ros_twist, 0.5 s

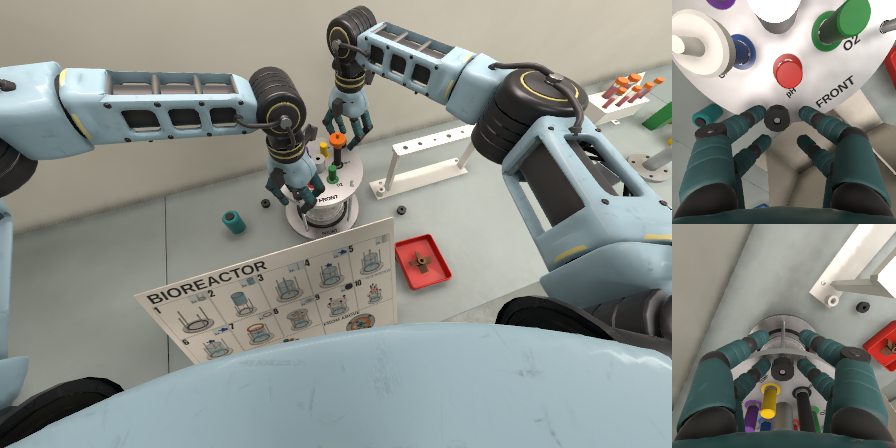R 595 -120 197, 0 0 -100, -71 -71 0, 30, tips 19 -23 131, 19 23 131, -19 23 131, -19 -24 131. L 428 18 199, -1 0 -100, -58 -81 0, 33, tips 18 23 131, 19 -26 132, -19 -22 131, -19 23 131. Base. Camera 121 -12 630, 47 -8 -88, -17 -99 0

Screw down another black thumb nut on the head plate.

right_twist: {linear: {x: 0.001, y: 0.009, z: 0.001}, angular: {x: 0.00, y: 0.01, z: 0.45}}
right_gripper: {position: 0.029}
right_thumb: {thumb_x: 0.000, thumb_y: 0.000, thumb_z: 0.000}
right_index: {index_x: 0.000, index_y: 0.000, index_z: 0.000}
right_middle: {middle_x: 0.000, middle_y: 0.000, middle_z: 0.000}
right_ring: {ring_x: 0.000, ring_y: 0.000, ring_z: 0.000}
left_twist: {linear: {x: -0.015, y: 0.014, z: 0.000}, angular: {x: 0.00, y: 0.00, z: 0.57}}
left_gripper: {position: 0.029}
left_thumb: {thumb_x: 0.000, thumb_y: 0.000, thumb_z: 0.000}
left_index: {index_x: 0.000, index_y: 0.000, index_z: 0.000}
left_middle: {middle_x: 0.000, middle_y: 0.000, middle_z: 0.000}
left_ring: {ring_x: 0.000, ring_y: 0.000, ring_z: 0.000}
cmd_vel: {linear: {x: 0.000, y: 0.000}, angular: {z: 0.000}}
